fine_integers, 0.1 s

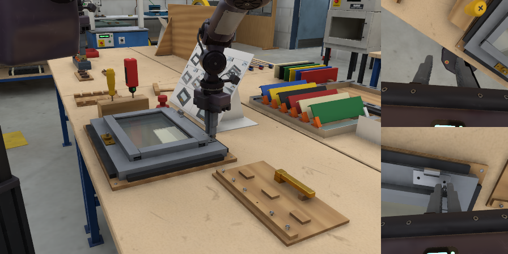R 422 -292 75, 0 0 -100, -25 -97 0, 8. L 384 246 268, 0 0 -100, -1 -100 0, 40. Base. Camera -361 -764 452, 76 53 -37, 57 -82 0
42234,-29236,7468,-31138,3990,-19,783,38396,24610,26766,-31369,160,34,3983,0,0,0

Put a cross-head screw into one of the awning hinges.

42438,-29313,6955,-31230,3996,-3,24,38423,24587,26764,-31374,160,32,3983,0,2,3
